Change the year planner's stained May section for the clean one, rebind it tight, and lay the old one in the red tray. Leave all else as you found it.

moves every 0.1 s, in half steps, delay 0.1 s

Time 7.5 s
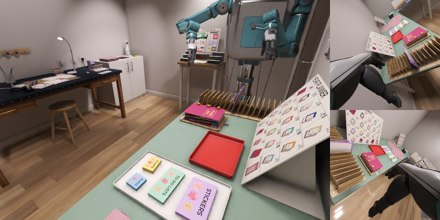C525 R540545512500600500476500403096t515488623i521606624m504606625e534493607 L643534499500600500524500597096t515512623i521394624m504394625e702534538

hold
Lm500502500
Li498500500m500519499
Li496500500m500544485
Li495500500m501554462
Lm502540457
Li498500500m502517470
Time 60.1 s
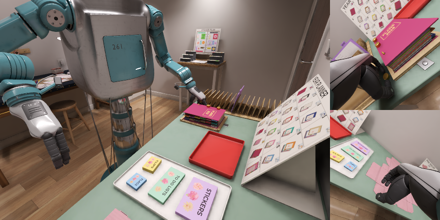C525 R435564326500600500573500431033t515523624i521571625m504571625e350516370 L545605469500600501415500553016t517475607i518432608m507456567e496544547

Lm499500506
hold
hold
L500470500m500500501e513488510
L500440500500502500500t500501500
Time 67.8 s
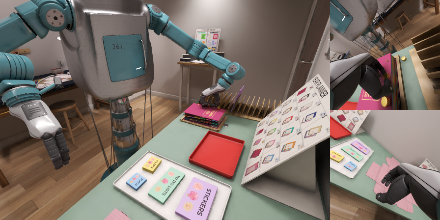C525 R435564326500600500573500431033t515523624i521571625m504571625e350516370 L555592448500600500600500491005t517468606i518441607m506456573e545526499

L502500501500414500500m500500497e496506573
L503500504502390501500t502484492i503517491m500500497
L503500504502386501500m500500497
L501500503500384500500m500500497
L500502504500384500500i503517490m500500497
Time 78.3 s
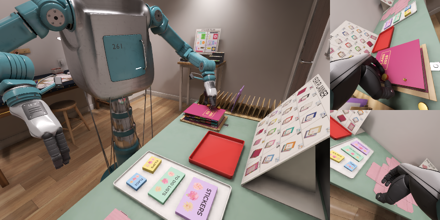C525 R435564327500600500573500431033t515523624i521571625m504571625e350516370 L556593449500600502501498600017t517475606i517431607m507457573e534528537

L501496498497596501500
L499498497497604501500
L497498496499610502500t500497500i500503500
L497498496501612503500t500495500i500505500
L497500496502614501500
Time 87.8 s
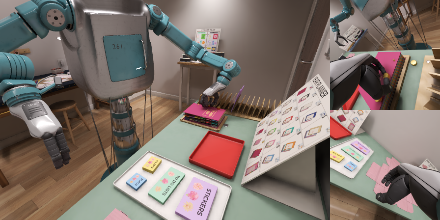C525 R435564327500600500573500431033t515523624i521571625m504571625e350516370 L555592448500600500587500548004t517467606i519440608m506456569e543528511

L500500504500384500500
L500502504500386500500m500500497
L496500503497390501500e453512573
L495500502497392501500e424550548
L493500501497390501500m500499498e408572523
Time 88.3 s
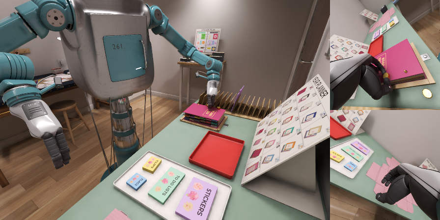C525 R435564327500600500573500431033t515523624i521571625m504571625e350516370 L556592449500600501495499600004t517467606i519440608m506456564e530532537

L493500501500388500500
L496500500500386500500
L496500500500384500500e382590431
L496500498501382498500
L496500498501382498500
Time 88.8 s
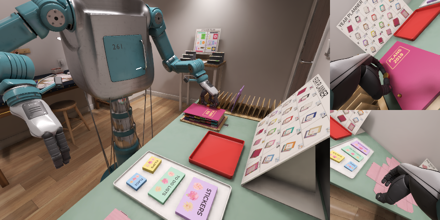C525 R435564327500600500573500431033t515523624i521571625m504571625e350516370 L556592450499600500417499556005t517467606i519440608m506455563e508549532

L495500497501384498500t502493497i501509496e443538387
L497500496501420498500t501497498i500504498e484514426
Lt500501500i500501500
L503500495500528500500i500499500
L504500495500578500500t500502500i500498500
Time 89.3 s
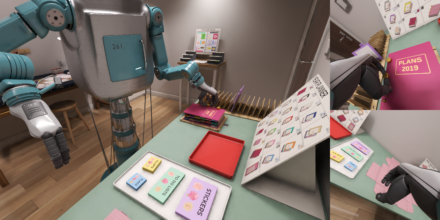C525 R435564326500600500573500431033t515523624i521571625m504571625e350516370 L555592450500600500400500502007t517469606i519439609m506455563e496557514

L504500497500606500500t500503500i500498499e570456610
L503500499499612502500t500504500i500496500
L501500498499614502500t500507502i499493500m500501505
L499500497499614502500t500505500m500500506
L501498498498608504500t500501499m500500506
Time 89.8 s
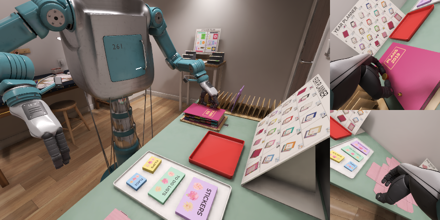C525 R435564327500600500573500431033t515523624i521571625m504571625e350516370 L555592449501600502448499585017t517476607i518432608m506456567e519540537

L503498499496600503500t500499499m500500506
L504498500496596503500m500501505
L503498499499596502500
L501496498499598502500t501497500i500503500m500500502
L497498496499606502500t501495500i500505500m500500501
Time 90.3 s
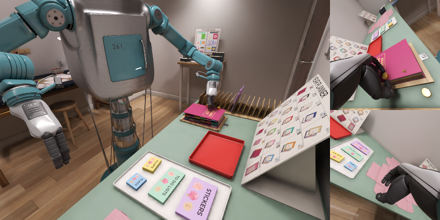C525 R435564327500600500573500431033t515523624i521571625m504571625e350516370 L556592449501600501534499594015t517474606i518432608m506456574e537528532

L497498496499612502500i500505500
L497498496499614502500i500505500
L497498496499614502500i501506500
L496500498502614501500t500498500i501506500
L498500499503606499500t500497500i500501499
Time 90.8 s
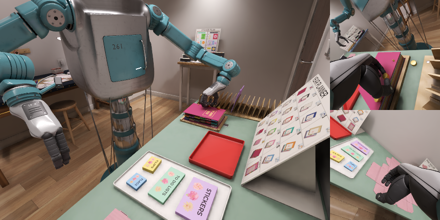C525 R435564326500600500573500431033t515523624i521571625m504571625e350516370 L555592448500600499598501519007t518470607i518439609m506456574e543528507

L500498500503568499500t500500499i500502499
L500498500502518501500t500498498i501505497m500500499
L502500501500458500500t500495497i502509496m500500497
L504500502501410498500i501508496
L504500502501390498500t500495498i501508496m500500497
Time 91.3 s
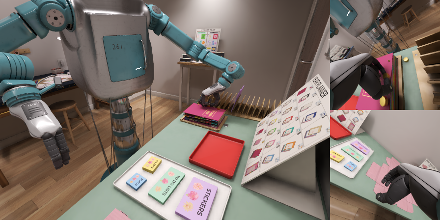C525 R435564326500600500573500431033t515523624i521571625m504571625e350516370 L555592448500600500599500511005t518468606i519440608m506456572e544527502

L504500502500384500500t500494497m500500497e480504608
L503500504500384500500t501493497i502509495m500500497
L503500504499386502500m500500497
L503500504499392502500m500500497
L500500504500398500500m500500497e466496568
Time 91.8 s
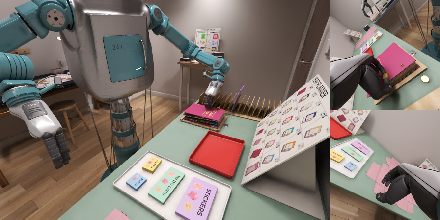C525 R435564327500600500573500431033t515523624i521571625m504571625e350516370 L556592448500600501533499594005t518468606i519440608m506456567e537528532

L498500504498402499500
L497500501498404499500m500500497e449528533
L496500500498404499500
L496500500498396499500
L497500501498386499500m500499499
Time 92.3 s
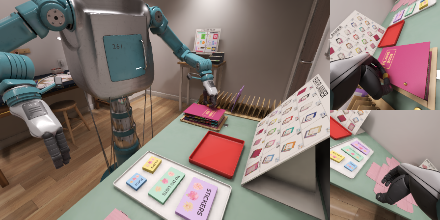C525 R435564327500600500573500431033t515523624i521571625m504571625e350516370 L556592449500600501456499590005t518468606i518440608m506456563e527533539

L498500499498382499500
L498500499500382500500
L498500499500384500500
L497500496501398498500t501496498i501506497
L499498497501442498500t500499499i500502499
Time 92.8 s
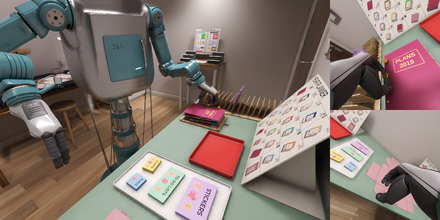C525 R435564327500600500573500431033t515523624i521571625m504571625e350516370 L555592450499600500400499500005t518468606i519440608m506455563e499556515

L500498496501496498500t500501500i500499500
L504500497500554500500t500502500i500499500
L504500497500594500500t500503500i500498499e558462598
L503500499500610500500t500503501i500498500
L503500499499612502500t499507501i499493500m500501503
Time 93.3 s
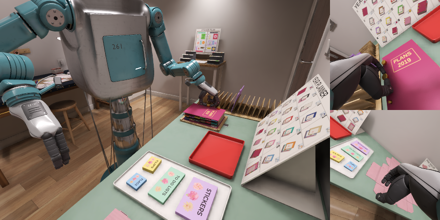C525 R435564327500600500573500431033t515523624i521571625m504571625e350516370 L555592449500600501407500538009t517471606i518438608m506455563e504553523

L501498498497612501500t500505500m500501507
L499498497497610501500t500502499m500502507
L501498498499602502500m500500506
L504498500498596504500m500500505
L504498500498592504500
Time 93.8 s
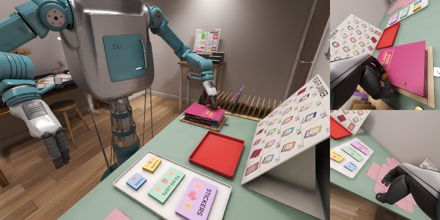C525 R435564327500600500573500431033t515523624i521571625m504571625e350516370 L555592449500600502488498599016t517475606i517431608m506457572e532528538

L503496499497592501500
L499498497497596501500
L498498495499604502500
L498498495499610502500t500495500i500505500
L497498496499612502500
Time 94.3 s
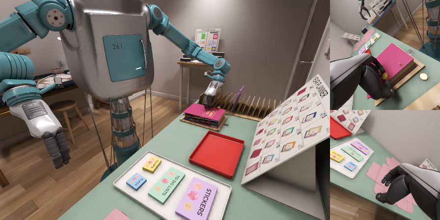C525 R435564327500600500573500431033t515523624i521571625m504571625e350516370 L555592448500600500571500570014t517474606i517432608m506457574e541528522

L496500498500612500500i501505500
L497500501501612498500i501505500
L500500500503592499500t501499500i501505500
L500500500503550499500t500498500i500505500
Lt500497500i500500499
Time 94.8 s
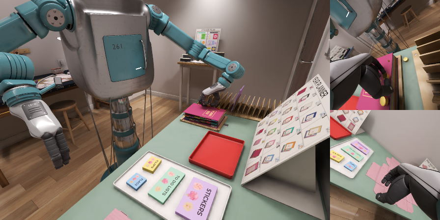C525 R435564326500600500573500431033t515523624i521571625m504571625e350516370 L555592448499600499600501496006t518469606i518439609m506457574e545526501

L501500503t500498500i500502499
Lt501498498i501505497
Lt501495497i502509496m500500497
L500500500502494501500t501492496i502511495
L502500501500458500500m500500497
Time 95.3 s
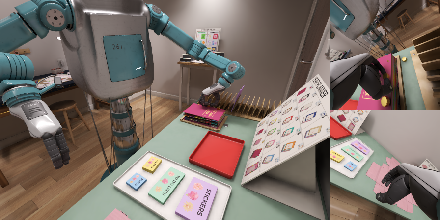C525 R435564326500600500573500431033t515523624i521571625m504571625e350516370 L555592448500600500600500497005t518468606i519440608m506457571e545526501

L504500502500416500500t501491496m500500497
L504498502500394500500m500500497e487504598
L504498502500388500500m500500497
L503498504500386500500m500500497
L503498504500386500500
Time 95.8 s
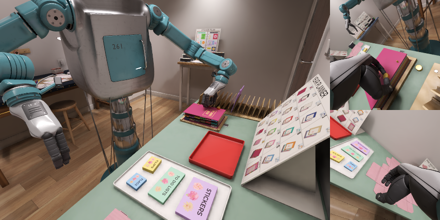C525 R435564326500600500573500431033t515523624i521571625m504571625e350516370 L556591448500600501565499576004t518468606i518440608m506457567e541527524

L501498503500392500500m500500497
L499498502498398499500e458508566
L497498501498402499500e448528549
L497498501498406499500m500499499
L496498500498404499500e431556510
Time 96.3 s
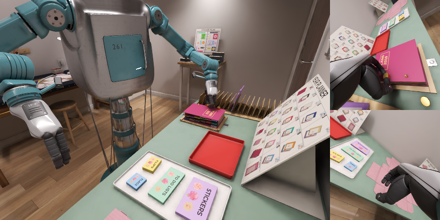C525 R435564327500600500573500431033t515523624i521571625m504571625e350516370 L556591449499600501479499598004t518467606i518440608m507457564e530530539

L496498498498396499500
L498498499498388499500
L498498499499386497500
L498498499501386498500
L499498497501386498500
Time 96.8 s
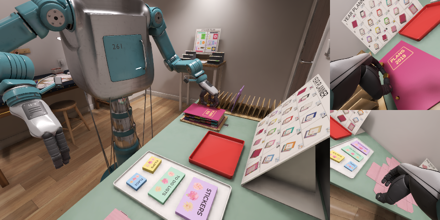C525 R435564327500600500573500431033t515523624i521571625m504571625e350516370 L556591450499600500407499536004t518467606i518441608m506456563e506551527

L497498496501400498500
L497496496501440498500
L500494496
L500492496
L499494497
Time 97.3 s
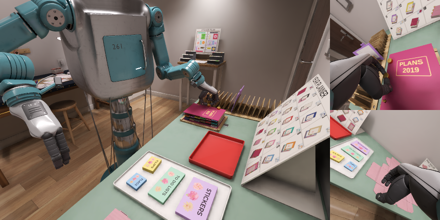C525 R435564327500600500573500431033t515523624i521571625m504571625e350516370 L555590450500600500400500490004t518467606i518440609m506456563e498557512

L499496497t501493496m500499499
Lt500496498i501507496
Lt500498498i501506497
hold
hold
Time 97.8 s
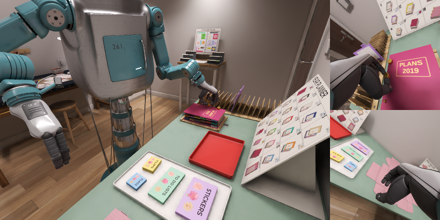C525 R435564327500600500573500431033t515523624i521571625m504571625e350516370 L555590449500600500400500490005t518467606i518440609m506455562e498557512

L500492500500512500500t499498499
L501486503500526500500
L504490511500534500500
L508496517500536500500
L509498522500536500500e526478563
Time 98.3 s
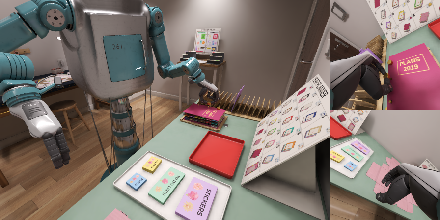C525 R435564327500600500573500431033t515523624i521571625m504571625e350516370 L556588451500600500400500509005t518468606i518440609m506455562e500556517

L510498525500538500500
L510500527500538500500t500497498
L509502524499536502500
L509506524499534502500
L509516522500532500500
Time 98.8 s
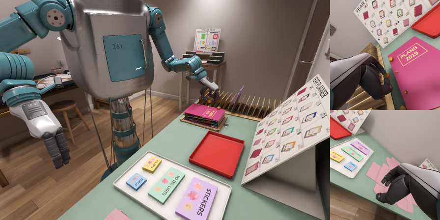C525 R435564327500600500573500431033t515523624i521571625m504571625e350516370 L558588457500600500409500542005t518468606i518440609m506455562e507549533

L506544516500522500500
L503566508
L499566502
L498552499
L500536500t500495497i502507496
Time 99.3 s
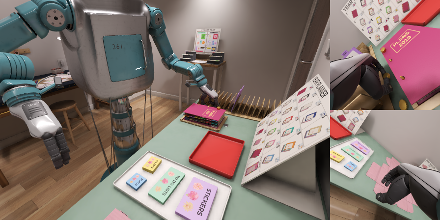C525 R435564326500600500573500431033t515523624i521571625m504571625e350516370 L559602460499600501415499553005t518468606i518440609m506455562e506546538

L500524500t500498499i501505498
L500512500t500499500i500502500
Lt500501500i499500500
Lt500502500i500499500
Li500498499
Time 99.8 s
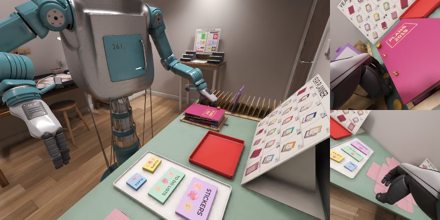C525 R435564326500600500573500431033t515523624i521571625m504571625e350516370 L559605460500600500415500553007t518469607i518439609m506455562e505547537

Lt500503500i500498499
Lt499506501i499493499m500501502
Lt499506500m500501506
Lt499502500
Lm500500506
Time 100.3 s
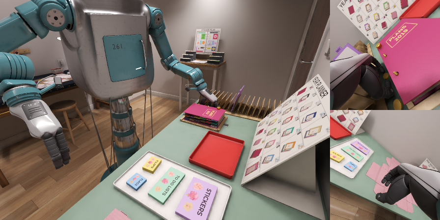C525 R435564326500600500573500431033t515523624i521571625m504571625e350516370 L559605460500600500415499553016t517475607i517432608m506456567e505547537

Lm500500506
hold
Lm500500503
hold
Li500501500
L500496500i500500499m500500501
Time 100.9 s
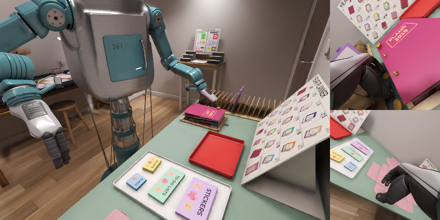C525 R435564327500600500573500431033t515523624i521571625m504571625e350516370 L559605460500600500415499553016t517474607i517432608m506456574e505547537

L500470500
L500442500500502500500t500501500i500499500
L501424498500504500500
L502422496500508500500
L505448489500520500500
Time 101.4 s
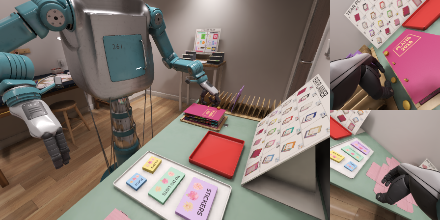C525 R435564327500600500573500431033t515523624i521571625m504571625e350516370 L559591459500600500417500556016t517475607i517431608m506456574e510544540

L508478484500532500500
L509496482499536502500
L509500482499538502500
L509502482500538500500
L509500482500538500500
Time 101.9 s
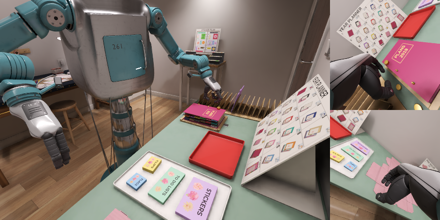C525 R435564327500600500573500431033t515523624i521571625m504571625e350516370 L561588455500600500439500579017t517475607i517431608m506456574e520537541

L509500482500538500500
L509500482499536502500
L506500483499536502500
L506500483498538499500
L509500482498538499500
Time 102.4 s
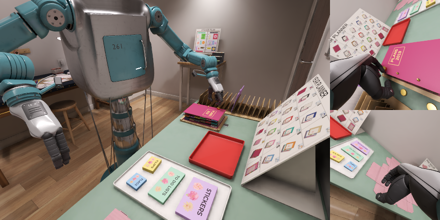C525 R435564326500600500573500431033t515523624i521571625m504571625e350516370 L563588450500600500469500595017t517475607i517431608m506456574e530531539

L509500482500538500500
L509500482500538500500
L509500482500536500500
L507500481500536500500
L507500481500538500500
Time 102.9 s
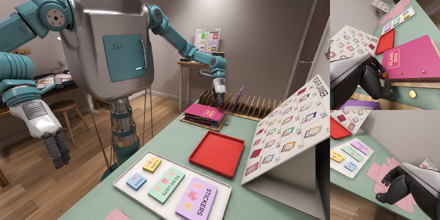C525 R435564327500600500573500431033t515523624i521571625m504571625e350516370 L565588446500600500500500600017t517475607i517431608m506456574e535529533

L509500482500538500500
L509502482500536500500
L506516487500528500500
L502526492500518500500
L500520496
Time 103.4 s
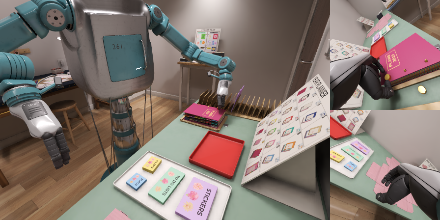C525 R435564326500600500573500431033t515523624i521571625m504571625e350516370 L567591441500600500531500595017t517475607i517431608m506456574e538531521

L501506498500502500500
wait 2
Lt500499500
L499502502t501496499i501503499m500500499
Lt501498500i500502500m499500500
Lt501496500i501505500
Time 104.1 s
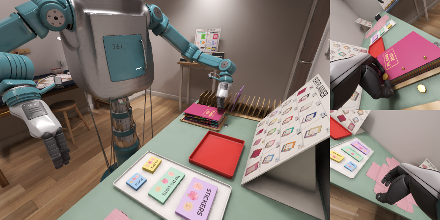C525 R435564327500600500573500431033t515523624i521571625m504571625e350516370 L567592441500600500532500595013t517473606i518433607m506456574e538531521

Li500504500
Li500505500
Lt500498500i500505500m501500500
Lt500498500i501505500
Li501505500
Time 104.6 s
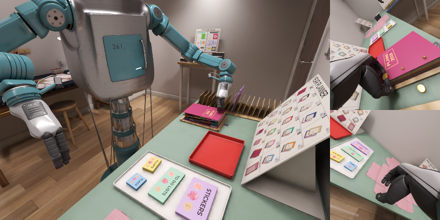C525 R435564327500600500573500431033t515523624i521571625m504571625e350516370 L567592441500600500531500595007t518469607i518438608m506456574e538531521

Lt500497498i501504498
Lt501490495i502509494m500500497
Lt502484491i503515490
L500500500m500500497
L500500500500494500500t502483491i503517490m500500497
L502500501500464500500m500500497
L502502501502430501500m500500497
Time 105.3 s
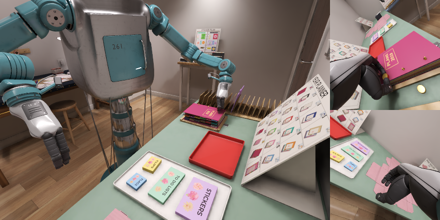C525 R435564326500600500573500431033t515523624i521571625m504571625e350516370 L567592441500600500521500598004t517468606i519440608m507456569e537532523

L501502503500412500500m500500497
L501502503500410500500
L499502502500410500500m500500497
L499502502500408500500e440558492
L499502502500408500500
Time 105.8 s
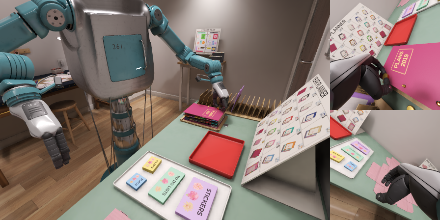C525 R435564327500600500573500431033t515523624i521571625m504571625e350516370 L567592442499600500444500583004t517468606i519440608m507456565e527539529

L499502502500408500500m500499498
L499502502501408498500
L497502501503408499500
L497502501502408501500
L497502501502414501500t503487493i502513493
